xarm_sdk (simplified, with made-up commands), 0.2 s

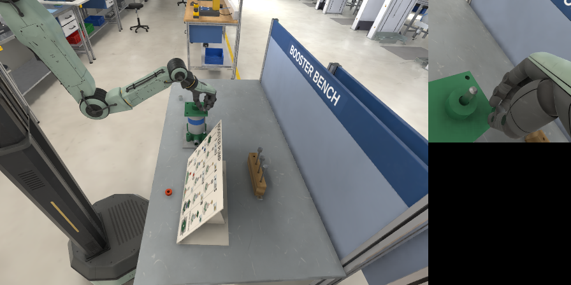R 610 -111 231, 5 0 -100, 100 2 5, 9, tips 20 42 148, 30 68 149, 8 73 150, -14 51 67. Base. Camera 159 -857 808, 42 60 -68, 84 -54 4
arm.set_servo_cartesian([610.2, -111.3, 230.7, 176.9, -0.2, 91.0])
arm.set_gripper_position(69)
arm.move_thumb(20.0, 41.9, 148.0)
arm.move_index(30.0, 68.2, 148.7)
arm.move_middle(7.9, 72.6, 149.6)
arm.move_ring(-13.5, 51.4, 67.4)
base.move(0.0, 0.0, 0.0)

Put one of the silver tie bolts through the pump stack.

arm.set_servo_cartesian([610.3, -111.4, 223.6, 176.8, -0.1, 91.0])
arm.set_gripper_position(0)
arm.move_thumb(19.5, 55.0, 144.0)
arm.move_index(29.4, 64.8, 147.6)
arm.move_middle(7.6, 63.8, 145.6)
arm.move_ring(-13.5, 51.3, 68.0)
